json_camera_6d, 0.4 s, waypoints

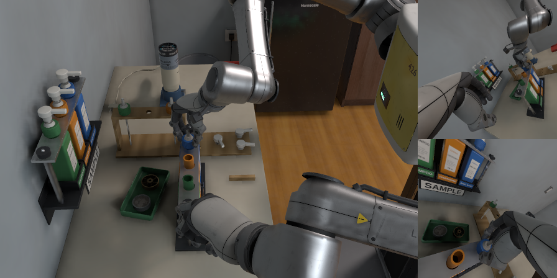R -48 -2 1020, 1 75 67, -70 -47 53, 24, tips 15 30 134, 27 71 135, 6 71 135, -12 46 60. L -11 159 690, -29 49 82, 66 73 -20, 30, tips 15 -28 134, 26 -73 135, 7 -74 135, -11 -43 71. Base. Camera 1638, -2 -75 -66
{"right": {"position": [-0.048, -0.002, 1.020], "rotation": [-0.710, 0.472, -0.523, -0.704, -0.470, 0.532], "gripper": 0.024, "thumb": [0.015, 0.030, 0.134], "index": [0.027, 0.071, 0.135], "middle": [0.006, 0.071, 0.135], "ring": [-0.012, 0.046, 0.060]}, "left": {"position": [-0.011, 0.159, 0.690], "rotation": [0.695, -0.483, 0.533, 0.658, 0.726, -0.201], "gripper": 0.030, "thumb": [0.015, -0.028, 0.134], "index": [0.026, -0.073, 0.135], "middle": [0.007, -0.074, 0.135], "ring": [-0.011, -0.043, 0.071]}, "base": [0.000, 0.000, 0.000]}

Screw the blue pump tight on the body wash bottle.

{"right": {"position": [-0.049, -0.002, 1.020], "rotation": [-0.641, 0.515, -0.569, -0.767, -0.424, 0.481], "gripper": 0.023, "thumb": [0.015, 0.030, 0.133], "index": [0.027, 0.071, 0.135], "middle": [0.006, 0.072, 0.135], "ring": [-0.012, 0.046, 0.060]}, "left": {"position": [-0.010, 0.158, 0.690], "rotation": [0.695, -0.483, 0.533, 0.658, 0.726, -0.201], "gripper": 0.031, "thumb": [0.014, -0.027, 0.134], "index": [0.026, -0.073, 0.135], "middle": [0.007, -0.074, 0.135], "ring": [-0.011, -0.043, 0.071]}, "base": [0.000, 0.000, 0.000]}
